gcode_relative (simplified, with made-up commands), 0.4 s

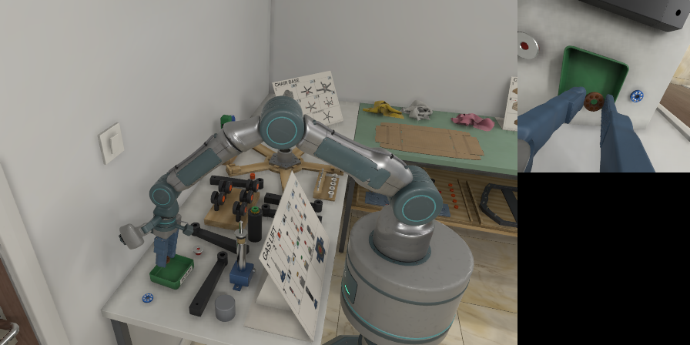R 735 -10 69, 15 9 -99, 35 93 14, 30. Base. Camera 446 853 908, 0 -86 -52, -100 -1 1

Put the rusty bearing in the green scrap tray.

G91 G1 X-1.0 Y-0.9 Z-30.2 A0.0 B0.2 C-0.7 S20.7
